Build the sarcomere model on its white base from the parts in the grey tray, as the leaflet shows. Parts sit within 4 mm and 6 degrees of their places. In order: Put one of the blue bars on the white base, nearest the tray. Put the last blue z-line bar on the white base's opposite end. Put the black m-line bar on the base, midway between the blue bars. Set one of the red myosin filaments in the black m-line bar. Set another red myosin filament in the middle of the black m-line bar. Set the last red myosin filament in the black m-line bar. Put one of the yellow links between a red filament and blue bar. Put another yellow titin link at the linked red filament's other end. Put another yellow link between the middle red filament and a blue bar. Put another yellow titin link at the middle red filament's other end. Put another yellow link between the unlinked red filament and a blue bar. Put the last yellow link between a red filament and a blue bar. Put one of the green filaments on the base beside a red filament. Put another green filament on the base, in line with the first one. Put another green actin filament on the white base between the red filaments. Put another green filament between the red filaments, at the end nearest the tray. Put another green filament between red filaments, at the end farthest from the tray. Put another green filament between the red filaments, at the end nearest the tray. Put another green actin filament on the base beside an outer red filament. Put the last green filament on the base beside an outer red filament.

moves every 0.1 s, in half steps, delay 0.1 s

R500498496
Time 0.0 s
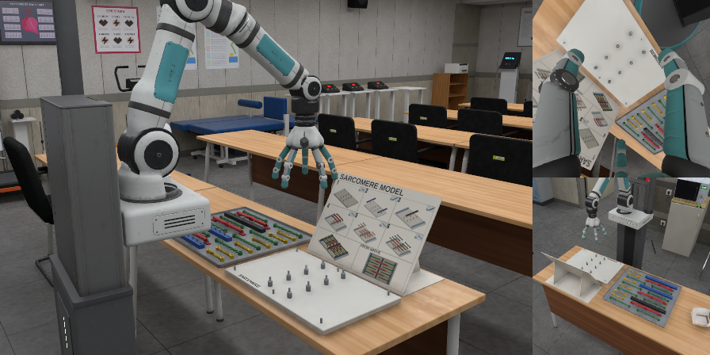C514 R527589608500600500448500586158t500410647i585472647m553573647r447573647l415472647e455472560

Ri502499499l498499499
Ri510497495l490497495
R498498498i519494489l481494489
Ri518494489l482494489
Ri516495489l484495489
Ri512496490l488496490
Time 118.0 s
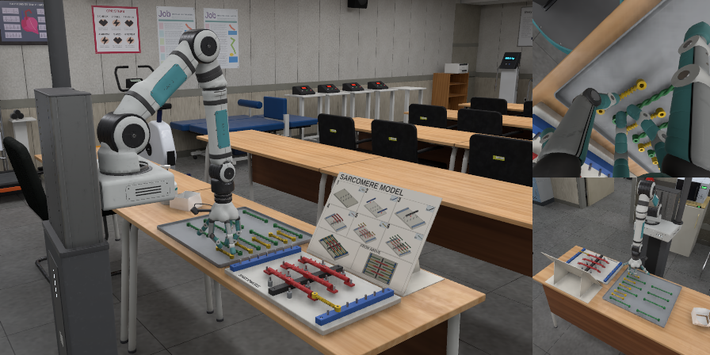C514 R463661665500600500581500559018t500482646i611464631m510514647r489514647l387464630e449498653

hold
hold
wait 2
R502498496
hold
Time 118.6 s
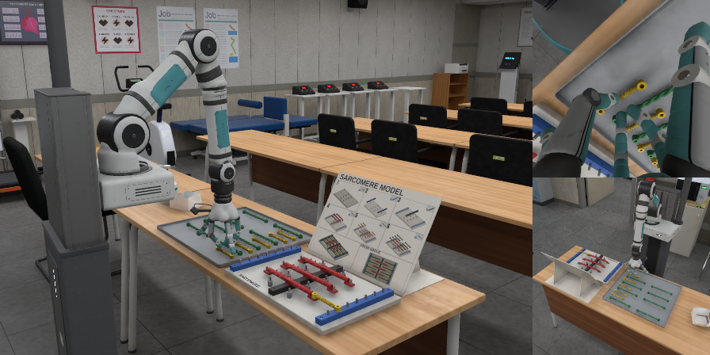C514 R463661665500600500581500559018t500482646i611464631m510514647r489514647l387464630e449498653

R502500496
hold
R500498498
R500500498
R500512498
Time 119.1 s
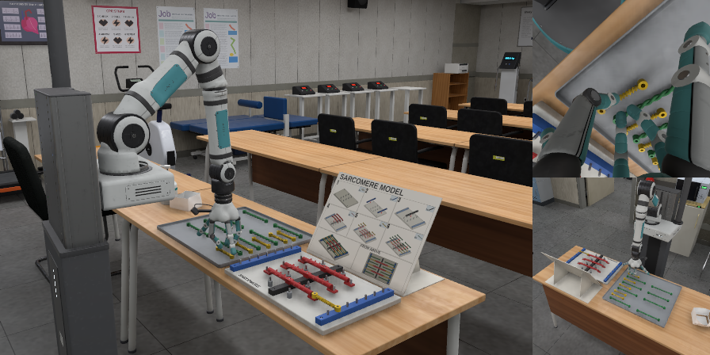C514 R463661665500600500581500559018t500482646i611464631m510514647r489514647l387464630e450498653

R500524498
R502526498502502500500
R500520498
R500510498
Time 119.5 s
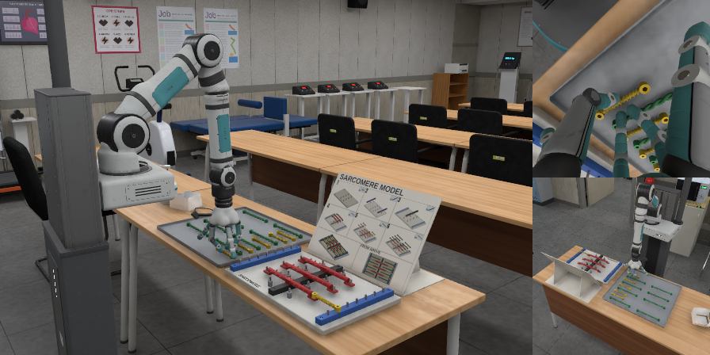C514 R463665665500600500581500559018t500482646i611464631m510514647r489514647l387464630e452501655

hold
hold
hold
Rt500503500m498497500r502497500
Rt500505500m497496500r503496500
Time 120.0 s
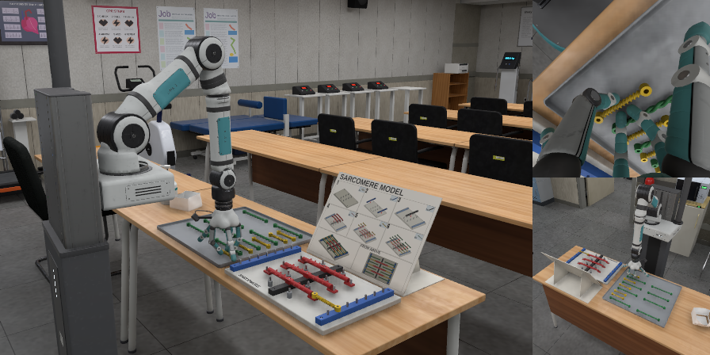C514 R463666665500600500581500558018t500482646i611464631m510514647r490514647l387464630e453503656

Rm497496500r503496500
Rt500505500m497496500r503496500
Rt500505497i501500499m497495497r503496497l500499500
Rt500518488i499500501m490486489r510487489l503501502
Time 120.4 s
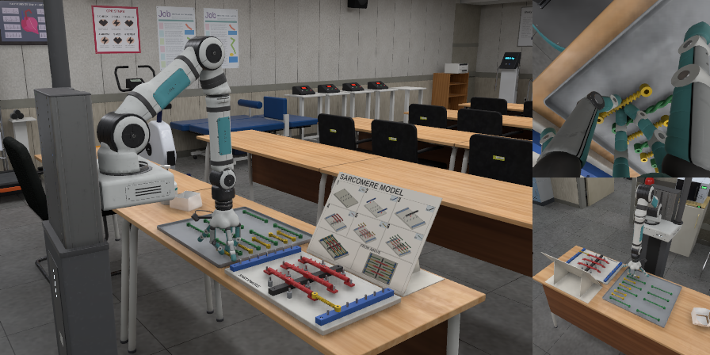C514 R463666665500600500581500558010t500487647i611464631m507510647r492511647l387464630e453503656

Rt500527479i496501504m485479481r515480481l506502505
Rt500524482i493502506m487482484r513482485l506502505
Rt500525480i492502506m486480483r513481484l506502505
Rt500527478i493502505m486479481r514480482l506502505
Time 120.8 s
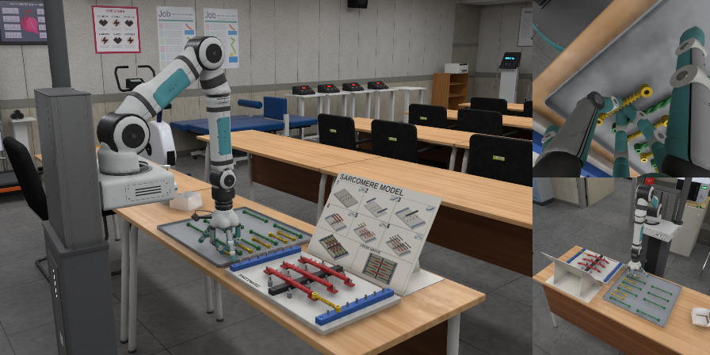C514 R463666665500600500581500558006t500489645i607465635m506509645r494509645l393465634e453503656

R500492498t500528477m485478480r515479481l506502505
R500480498t500528477i494502504m485477479r515478480l506502504
R499464494i494502504l506502504
R503448490
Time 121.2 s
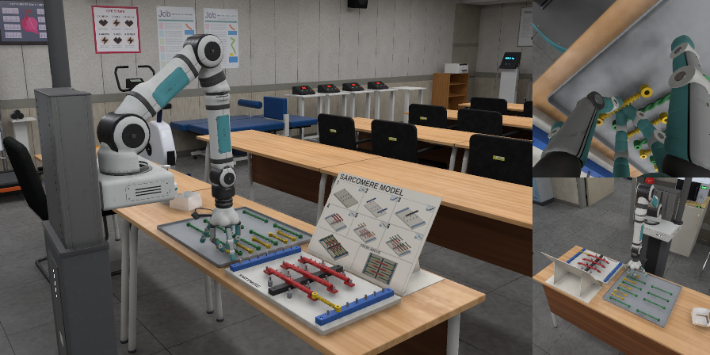C514 R463664665500600500581500558005t500489645i599468640m506509645r494509645l400468640e452501655

R516440476i496502502l505502503
R530440453500498500500
R544454434i498501501l504501502
R551474421i496501502l503501501
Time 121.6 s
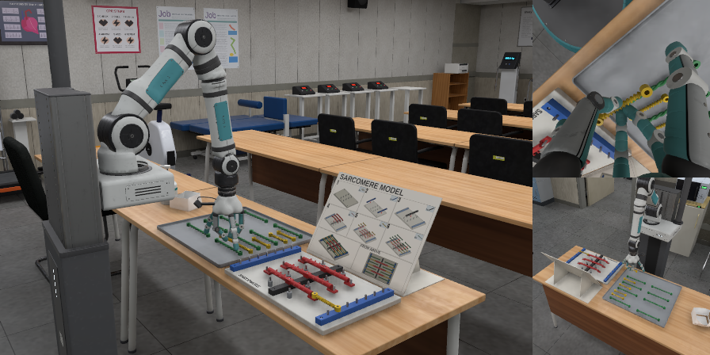C514 R468652658500600501581499559005t500489645i594470643m506509645r494509645l405470643e448491645

R556490414498498500500
R558496412l503501501
R556500414500498500500i498501501m485476478l503501501
R554502416
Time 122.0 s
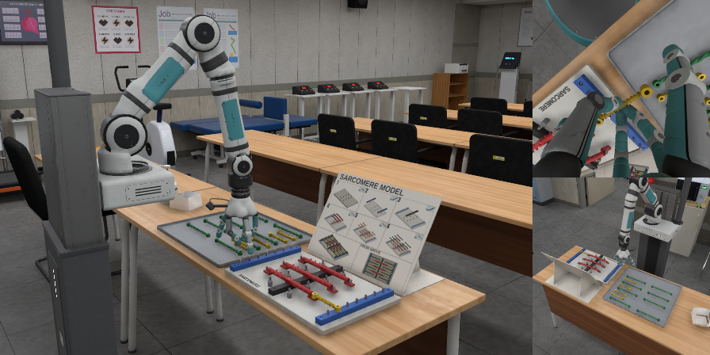C514 R480650641500600501580500560005t500489645i591471645m506509645r494509645l409471644e453489632

R551506423
R542512434
R531516451498498498500
R519520468
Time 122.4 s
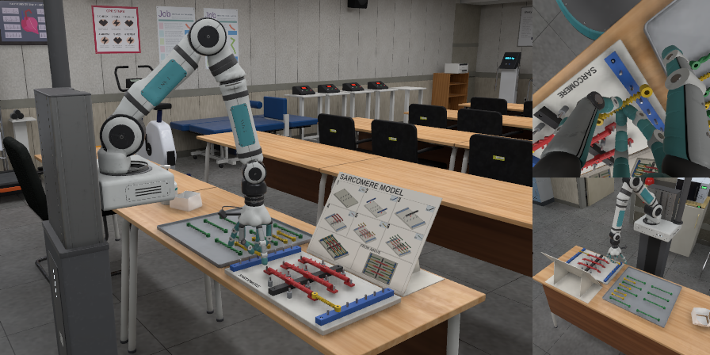C514 R491652626500600501580500560005t500489645i590471645m506509645r494509645l411471645e459492620

R508516483
R501508494i499500500m486476479r514477481
hold
hold
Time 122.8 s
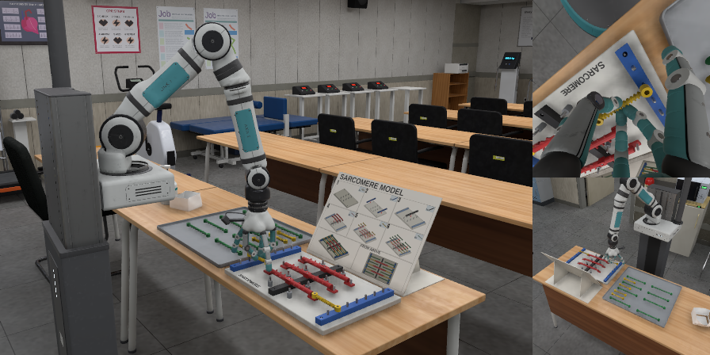C514 R493655623500600500579500561005t500489645i589471645m506509645r494509645l411471645e462495618

hold
hold
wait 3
Ri514495491m486476478l486495491
Ri516495490l483494490
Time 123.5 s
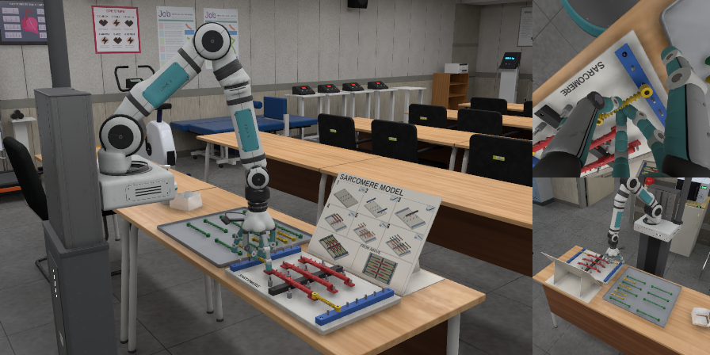C514 R493655623500600500579500561005t500489645i589471645m506509645r494509645l410471645e462495618

Ri516495490l483494489
Ri514496489l487496490
hold
hold
